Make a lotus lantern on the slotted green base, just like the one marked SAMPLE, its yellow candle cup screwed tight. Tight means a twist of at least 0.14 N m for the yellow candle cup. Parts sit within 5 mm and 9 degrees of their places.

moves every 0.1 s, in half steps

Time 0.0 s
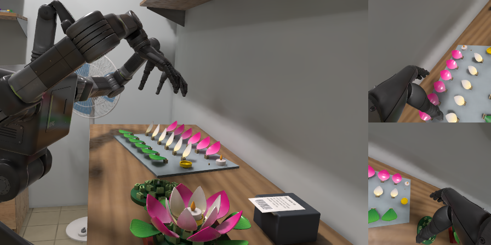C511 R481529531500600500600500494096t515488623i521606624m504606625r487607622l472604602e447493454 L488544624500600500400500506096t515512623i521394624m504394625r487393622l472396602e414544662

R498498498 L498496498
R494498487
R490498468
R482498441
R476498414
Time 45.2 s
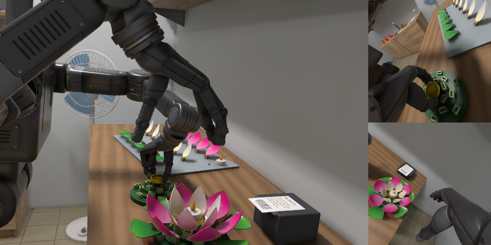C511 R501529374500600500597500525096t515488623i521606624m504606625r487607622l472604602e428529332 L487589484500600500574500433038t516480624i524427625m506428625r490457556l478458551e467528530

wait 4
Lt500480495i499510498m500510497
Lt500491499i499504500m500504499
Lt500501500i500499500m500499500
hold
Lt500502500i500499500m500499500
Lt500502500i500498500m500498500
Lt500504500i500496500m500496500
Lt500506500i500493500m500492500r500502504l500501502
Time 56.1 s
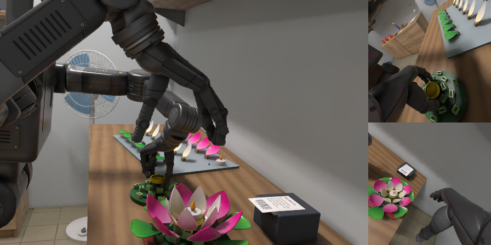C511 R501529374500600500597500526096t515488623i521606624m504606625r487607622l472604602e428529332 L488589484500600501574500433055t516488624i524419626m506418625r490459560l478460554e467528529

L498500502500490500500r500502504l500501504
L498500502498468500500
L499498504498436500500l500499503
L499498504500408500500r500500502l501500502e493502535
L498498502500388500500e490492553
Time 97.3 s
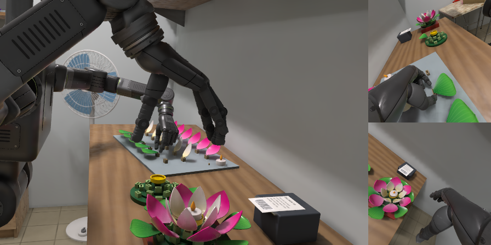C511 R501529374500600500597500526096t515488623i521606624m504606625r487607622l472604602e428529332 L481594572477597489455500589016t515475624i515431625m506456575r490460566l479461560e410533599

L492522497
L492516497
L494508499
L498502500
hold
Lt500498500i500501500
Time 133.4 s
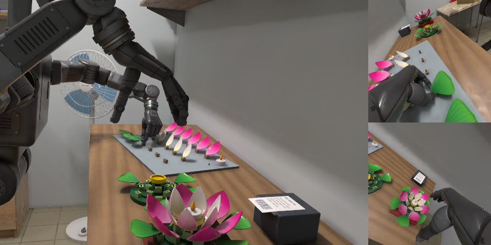C511 R487529403500600500597500526096t515488623i521606624m504606625r487607622l472604602e414529361 L463595608477597488454500589002t515466624i516442625m506456566r490458559l479459553e393526629

L500482500
L500476500
L500474500
L500482500
hold
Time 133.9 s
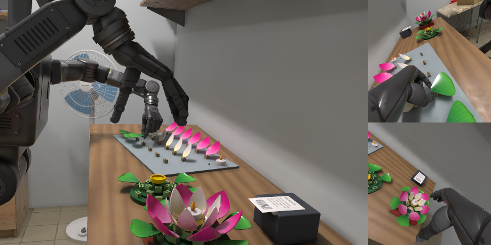C511 R487529403500600500597500526096t515488623i521606624m504606625r487607622l472604602e414529361 L463590608477597488454500589002t515466624i516442625m506456566r490458559l479459553e392525629

hold
hold
L500484498t501495498e500488500
L499468490
L505452454
L508452414500496500500m500499499
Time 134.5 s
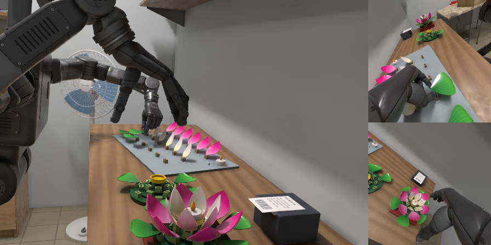C511 R487529403500600500597500526096t515488623i521606624m504606625r487607622l472604602e414529361 L463585604477597488454500589001t516466623i516442625m506456566r490458559l479459553e392522629

L511460382t500495499r500500499e504482499
L513476370500494498500e515482496
L514490365498494498500e527486492
L514496365498494498500t501494499i501506499m500500499e540490488
L514498365498494498500t501492498i501507498r500499499l500499499e553486481
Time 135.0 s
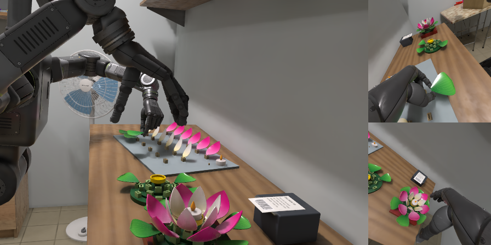C511 R487529403500600500597500526096t515488623i521606624m504606625r487607622l472604602e414528361 L466579571478597487450500587002t515465624i516442625m507455565r490458558l479459553e397518628

L512502362498492498500t501491497i501509497m500500498e560484476
L512500364498492498500t501490497i501510496r499499498e567478469
L514500365498492498500t501489496i502511496l500500499e579474459
L514500365498492498500t501488496i502512496m500500499e584470450
L513502367500494498500e590464434
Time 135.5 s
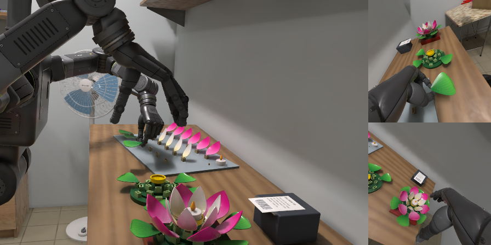C511 R487529403500600500597500525096t515488623i521606624m504606625r487607622l472604602e414529361 L469580535480597486444501583001t516465624i516443625m507455563r490457556l478458551e416512618

L514498365500494498500t501488496e593454418
L514500365498492498500e591450402
L512502362498492498500e585446387
L514504365499494496500e577446372
L513510369500494498500e569474373
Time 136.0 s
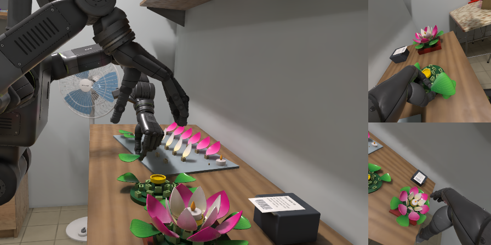C511 R487529403500600500597500525096t515488623i521606624m504606625r487607622l472604602e414529361 L472580500482597485440501580001t515465624i516443625m507455563r490457556l478458551e438500591

Re500500502 L512520372500494498500e562520392
L512540393498494498500e552562421
L510554419e542572433
L508546457
L504528484
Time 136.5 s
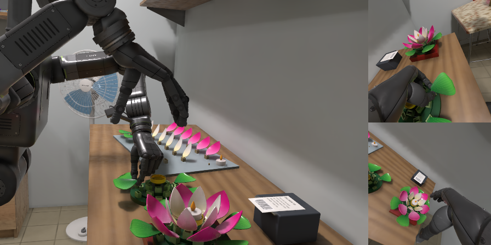C511 R487530403500600500597500525096t515488623i521606624m504606625r487607622l472604602e414529361 L474591475482597484438501578001t515465624i516443625m507455563r490457556l478458551e450510571

L504508501
L499504504500498498500t501492498i501508497
Lt501496499i501505499
Lm500500501r500500501l500500501
Li501504499
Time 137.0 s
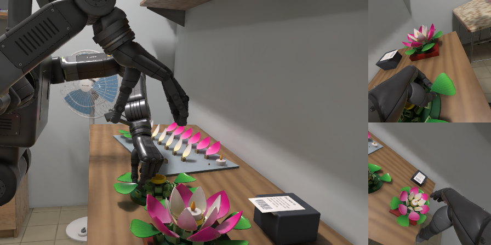C511 R487529403500600500597500526096t515488623i521606624m504606625r487607622l472604602e414529361 L474592475484597484437502578002t516465624i516442626m507455563r490458556l478458551e450512571

Lm500500502
hold
hold
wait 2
L500498502496500497500
L497502504491498493500
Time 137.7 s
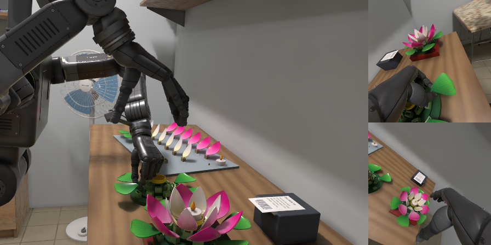C511 R487529403500600500597500526096t515488623i521606624m504606625r487607622l472604602e414529361 L474592475485597483437504577002t516465624i516442626m507455565r490458557l478458552e450512571

L497504504489498492500
L497506504
L498504502498500498500
L498506500
L498504500
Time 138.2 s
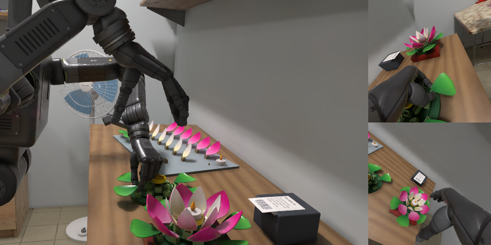C511 R487529403500600500597500526096t515488623i521606624m504606625r487607622l472604602e414529361 L474594475488597479436509577002t516465624i516442626m507455565r490458557l478458552e450517574

L500506502
hold
L501502504
L503502505
L503504505
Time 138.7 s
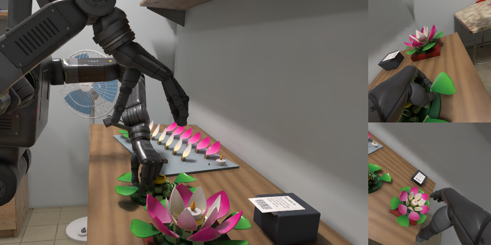C511 R487529403500600500597500526096t515488623i521606624m504606625r487607622l472604602e414529361 L475595475488597479436509577002t516465624i516442626m507455565r490458557l478458552e450518574

L501504504
hold
L500500502
Li501506498r500500501l501501501
Li500506498
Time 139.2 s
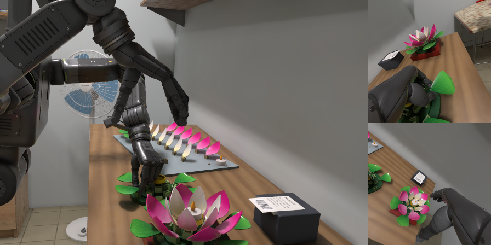C511 R487529403500600500597500526096t515488623i521606624m504606625r487607622l472604602e414529361 L475596475488597479436509577001t516465624i516442625m507455565r490458558l478459552e450518574

Li500505498
Lt500498500i500502500r500500499l500499500
Lt500501500i501499500
Lt500501500i500499500l500499499
Lt500502500i500498500
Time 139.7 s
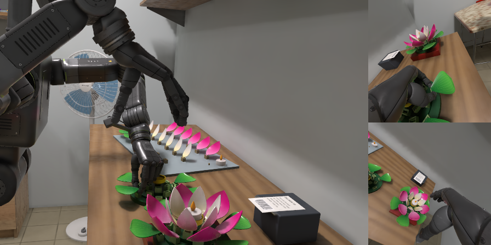C511 R487529403500600500597500526096t515488623i521606624m504606625r487607622l472604602e414529361 L475596475488597479436509577003t517466624i516441626m507455565r490458557l478458552e450518574

Lt500503500i500497500
Lt500505500i500494500m500500501r500500501l500501501
Lt499507500i499495500m500500502r500501504l501502503
Lm500503505l500501502
Lt499501500m500502505l501502503
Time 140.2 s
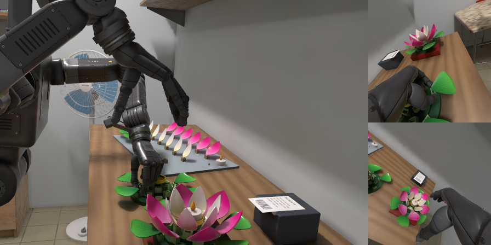C511 R487529403500600500597500526096t515488623i521606624m504606625r487607622l472604602e414529361 L475596475488597479436509577012t516473624i515435626m507457568r490459561l478460554e450518574

Lm500500503r500500502l501502503
L500490502m500500502r500500502l501502503
L501482504m500500502r500500502l500500502
L501476504r500500502l500500502
L497478504m499500502r500500502
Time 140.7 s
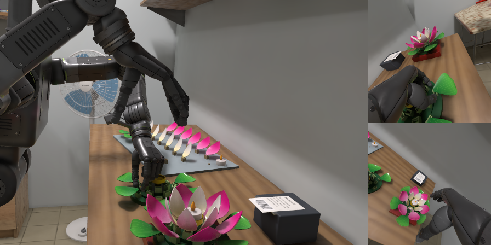C511 R487529403500600500597500526096t515488623i521606624m504606625r487607622l472604602e414529361 L475592476488597479436509577011t516472624i515435626m507457572r490459564l478462558e450516575

L484486510m499500502r500500502
L471494520l500499501e490498525
L475504521m500499501r500501501e493506519
L488512512m500499501r500501501
L499516504
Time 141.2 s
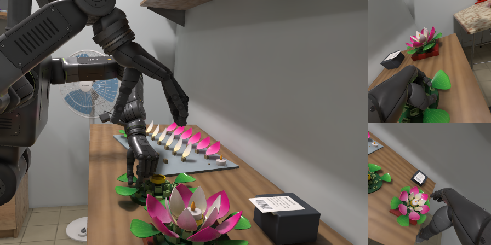C511 R487529403500600500597500526096t515488623i521606624m504606625r487607622l472604602e414529361 L471593479488597479436509577011t516472624i515435626m506457574r490460566l478461559e448516579

L504508503
L502504502
hold
L498500502
hold
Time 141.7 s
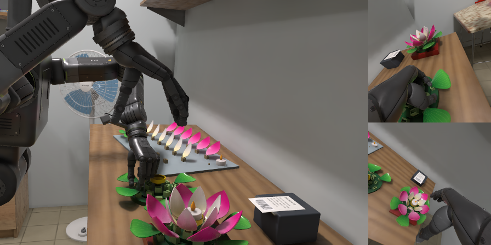C511 R487529403500600500597500525096t515488623i521606624m504606625r487607622l472604602e414529361 L472594479488597479436509577011t516472624i515435626m506457574r490460566l478461559e448517579

hold
L498488500
L497474504t499503501i499497500
L497446520
L493430546500502500500i500498500
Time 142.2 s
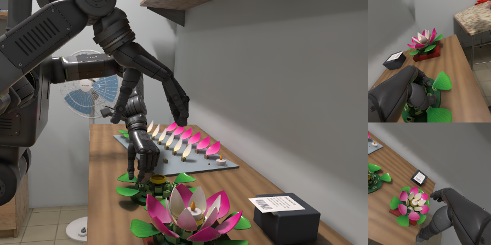C511 R487529403500600500597500526096t515488623i521606624m504606625r487607622l472604602e414529361 L471587481488597479437509577015t515475625i515432626m506456574r490460566l478461559e447513580

Re500500500 L490434585500504502500e452410554
L485456619502504502500e436432578
L484474637502504502500
L481488643502506502500
L479498644501508504500
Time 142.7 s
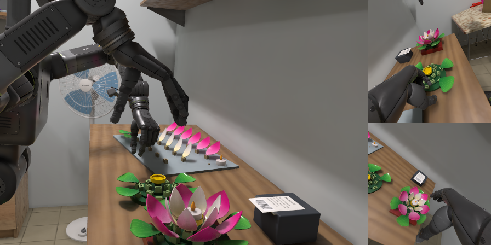C511 R487529403500600500597500526096t515488623i521606624m504606625r487607622l472604602e414528361 L468578513487597480439508579016t515475625i515432626m506456574r490460566l478461559e430502603

L481498647501508504500
L481500645501508504500e395554586
L481500645501508504500e397542566
L481498643501508504500e404536551
L481498645503508505500e407530541
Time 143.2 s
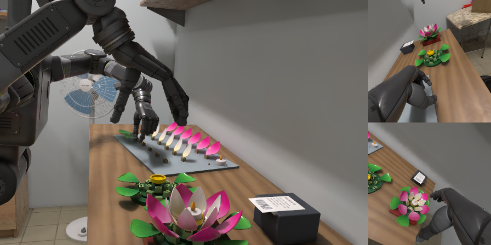C511 R487529403500600500597500526096t515488623i521606624m504606625r487607622l472604602e414529361 L464578550483597482444506583016t515475625i515432626m506456574r490460566l478461559e403515625

L481500647504508503500e419522529
L481500647504508503500e430516520
L483500647503508505500e443514514
L481502645503508505500e460512508
L483502645501508504500e469508506
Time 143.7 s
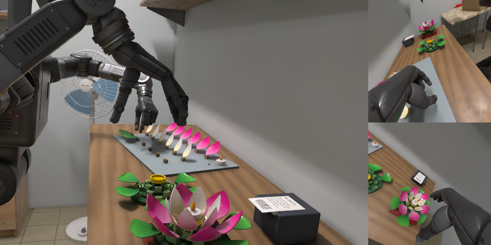C511 R487529403500600500597500526096t515488623i521606624m504606625r487607622l472604602e414529361 L459577587480597485450503586016t515475625i515432626m506456574r490460566l478461559e386520631

L483502645501506504500e486502502
L481508645503506505500
L482518641504506503500
L482538623504506503500
L488550599
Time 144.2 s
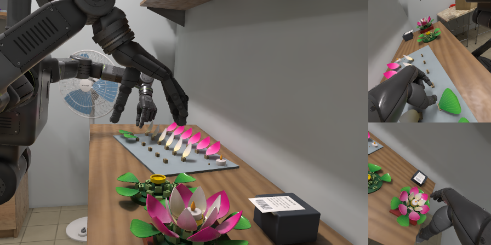C511 R487529403500600500597500526096t515488623i521606624m504606625r487607622l472604602e414529361 L455582621478597487454502589016t515475625i515432626m506456574r490460566l478461559e385522631

L493550560
L497536524502502502500
L499518506
L500506500
L500500500502500500500
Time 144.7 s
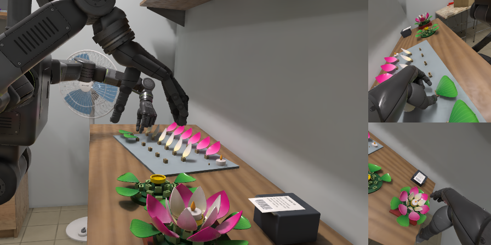C511 R487529403500600500597500526096t515488623i521606624m504606625r487607622l472604602e414529361 L455589626477597488455501589016t515475625i515432626m506456574r490460566l478461559e389525630

hold
hold
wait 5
L498514498e502498500
L496526497
L495532495
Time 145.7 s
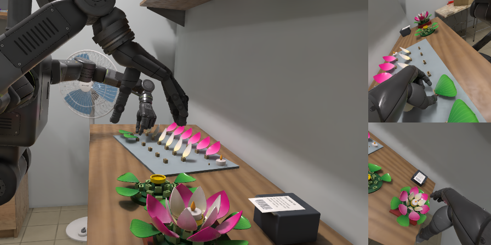C511 R487529403500600500597500526096t515488623i521606624m504606625r487607622l472604602e414529361 L454592626477597488455500589016t515475625i515432626m506456574r490460566l478461559e389525630

L492528497
L492524497
L492516497
L494508497
hold
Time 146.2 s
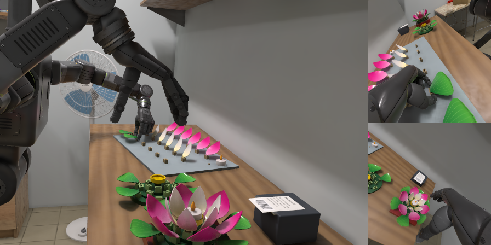C511 R487529403500600500597500526096t515488623i521606624m504606625r487607622l472604602e414529361 L452597625477597488455500589016t515475625i515432626m506456574r490460566l478461559e388527630

hold
Lt500494500i499504500
Lt500492500i500506500
Li500506500
Lt500493500i501507500
Lt500499499i501506500
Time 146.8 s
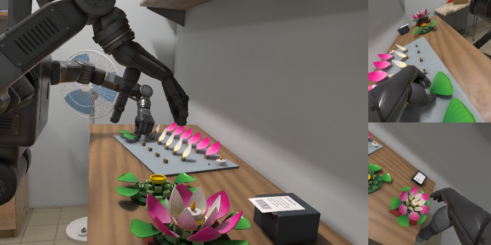C511 R487529403500600500597500526096t515488623i521606624m504606625r487607622l472604602e414529361 L452597625477597488455500589007t515469625i515438626m506456574r490460566l478461559e388527630

Lt501494498i501506498
Lt501489496i501510496m500500497r500500497l501500498
L500500500t502484495i502513495
Lm500500497r500500497l501499497
Lm500500497r500500497
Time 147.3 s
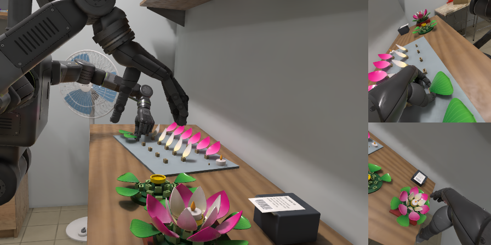C511 R487529403500600500597500526096t515488623i521606624m504606625r487607622l472604602e414529361 L453597625477597488455500589005t515468624i516439626m506456571r490460563l479460557e388527630

L502496500t501486496m500500497r500500497l501500498
L502494500m500500497r500500497l500500498
L502492500
L504492501m500500497r500499497l500500498
L504492501
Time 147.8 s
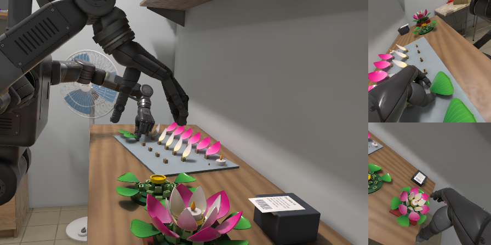C511 R487529403500600500597500526096t515488623i521606624m504606625r487607622l472604602e414529361 L453597625477597488455500589005t515468625i516439626m506456567r490460559l479460554e388527630

L504492501m500500497r500499497l500499498
L504494501
Lt500490497i501508497m500499497r500499499
Lt500489497i501509497r500498499l500499499
L500498500
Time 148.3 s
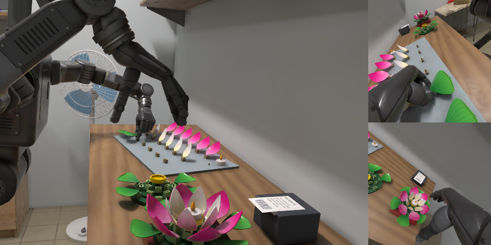C511 R487529403500600500597500526096t515488623i521606624m504606625r487607622l472604602e414529361 L453596626477597488455500589001t516465624i516442625m506455563r490458557l478459552e389527630

L500494500
L500488500
L500482500
L500476500
L500474500
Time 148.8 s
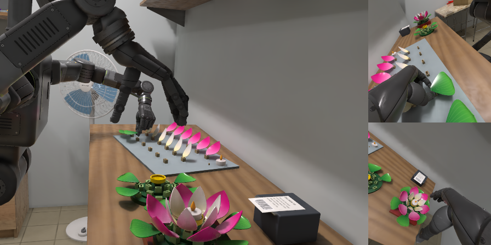C511 R487529403500600500597500526096t515488623i521606624m504606625r487607622l472604602e414529361 L454592625477597488455500589001t515464624i516442625m506455563r490457556l478458551e388526630

L500482500
hold
hold
L500484500500498500500t502488496i502511496
L503466490500496500500
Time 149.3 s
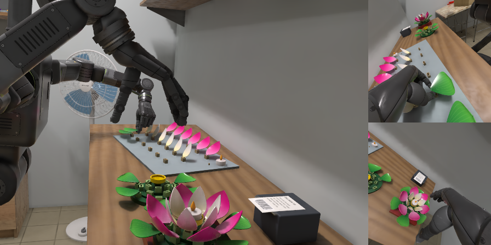C511 R487529403500600500597500526096t515488623i521606624m504606625r487607622l472604602e414529361 L454589625477597488454500589001t515464624i516442625m506455563r490457556l478458551e387525631

L510450457500490500500t502487496i502513496e479478503
L520444420500484500500e473478504
L526454391500478500500e475480502
L530476375500476500500i502513495
L533486369500472498500
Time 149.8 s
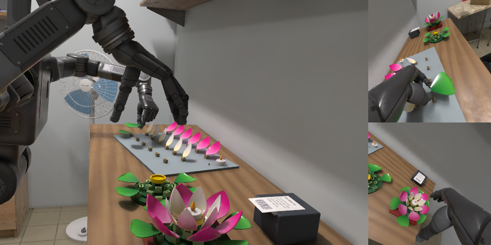C511 R487529403500600500597500526096t515488623i521606624m504606625r487607622l472604602e414528361 L459579601479597485440500580000t515464624i516442625m506455563r490457556l478458551e382520631

L531498367498470498500
L533500367498468498500e516490498
L534502365498468498500e535482495
L533502367500466498500e548476491
L533500369501466496500e565468483
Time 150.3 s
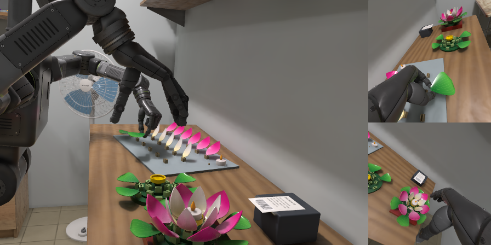C511 R487529403500600500597500525096t515488623i521606624m504606625r487607622l472604602e414529361 L467579566486597480420500559000t515464624i516442625m506455563r490457556l478458551e389517630

L530498377499468496500e576460475
L527502387498470498500e585462468
Re502502502 L526502391500470498500e588490464
L526502389500468498500e593522461
L529502383498466498500e602534450
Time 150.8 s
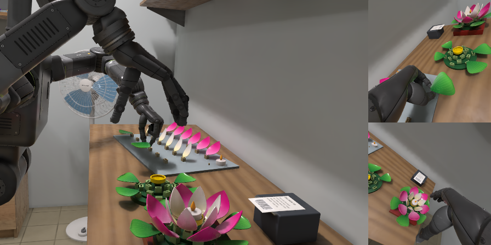C511 R487529403500600500597500526096t515488623i521606624m504606625r487607622l472604602e414529361 L474579536493597478407501536000t515464624i516442625m506455563r490457556l478458551e410513621

L532500375498466498500e616528428
L533500369500466498500e623522405
L533498369501466496500e618516384
L532502365500466498500e610514366
L531504367500468498500e593514358
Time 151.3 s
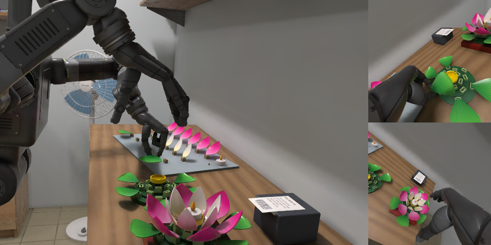C511 R487529403500600500597500525096t515488623i521606624m504606625r487607622l472604602e414529361 L483580501501597477400502507000t515464624i516442625m506455563r490457556l478458551e440518595

L529506371500470498500e576516351
L529514373500472498500e559522347
L528528379500474498500e541552354
L523550400500478498500e519592382
L514562433500484498500e502608417
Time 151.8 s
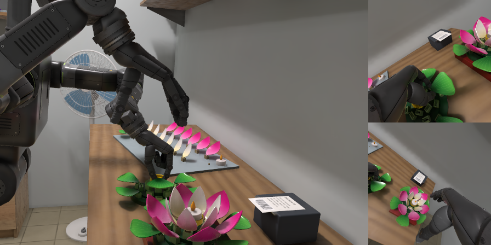C511 R487529403500600500597500525096t515488623i521606624m504606625r487607622l472604602e414529361 L490588471506598479401503485000t515464624i516442625m506455563r490457556l478458551e453529559

L507550469e494582455
L503528494e494546485
hold
hold
hold
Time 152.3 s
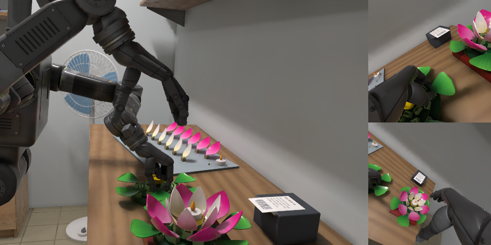C511 R487529403500600500597500526096t515488623i521606624m504606625r487607622l472604602e414529361 L490593468508597479402504483000t515464624i516442625m506455563r490457556l478458551e452541553

hold
hold
Lt503487495
hold
hold
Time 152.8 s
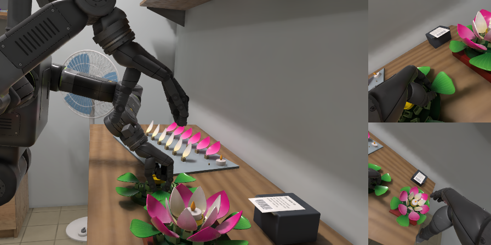C511 R487529403500600500597500526096t515488623i521606624m504606625r487607622l472604602e414529361 L490593468508597479402504483000t516464624i516443625m506455563r490457556l478458551e452541553

hold
L498498502
L496498501498498498500e496514497
L496500501e494524499
L496502501498500498500e494526497
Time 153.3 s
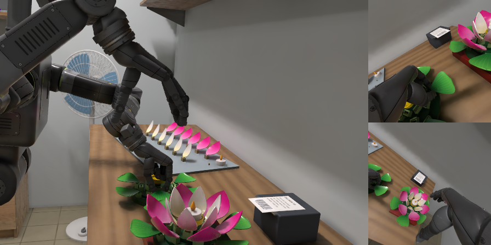C511 R487529403500600500597500526096t515488623i521606624m504606625r487607622l472604602e414529361 L490593468509597478402505482000t516464624i516443625m506455563r490457556l478458551e452543554

L498504502e494522497
L500504502e495522495
L500504502e495522495
L498504502e495522495
L499502504e495516495
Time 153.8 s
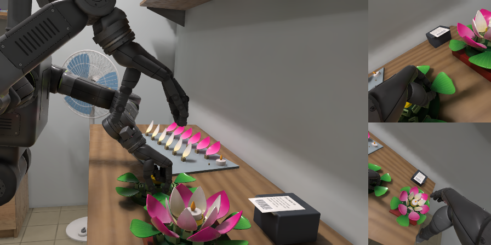C511 R487529403500600500597500526096t515488623i521606624m504606625r487607622l472604602e414529361 L490595468509597478402505483000t516464624i516443625m506455563r490457556l478458551e450549554

L499502504
L499502506
L497504504t501487496
hold
hold
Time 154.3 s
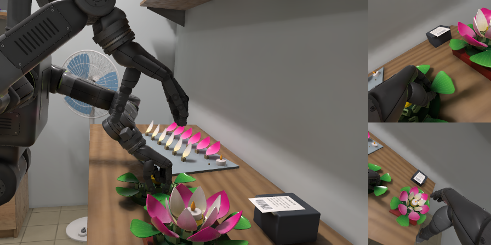C511 R487529403500600500597500526096t515488623i521606624m504606625r487607622l472604602e414529361 L490595469509597478402505483000t516464624i516443625m506455563r490457556l478458551e449550554

Lt500488496
Lt500494498i501506498
Lt501500500i500499500
Lt500501500
Lt500502500i500499500
Lt500503500i500498500
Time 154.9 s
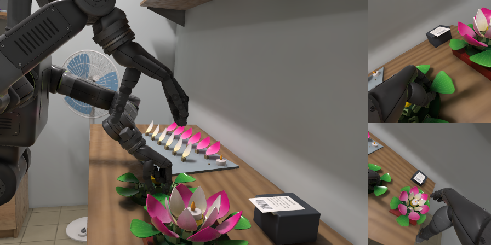C511 R487529403500600500597500526096t515488623i521606624m504606625r487607622l472604602e414529361 L490595469509597478402505483003t516466624i516441625m506455563r490457556l478458551e449550554

Lt500504500i499497500
Lt499506500i499494500m500499503r500501504l500500502
Li499494500m500501507l501502505
L500498502i500497500m500501504r500503504l500501503
Lt499500500m500501506r500501505l501503504
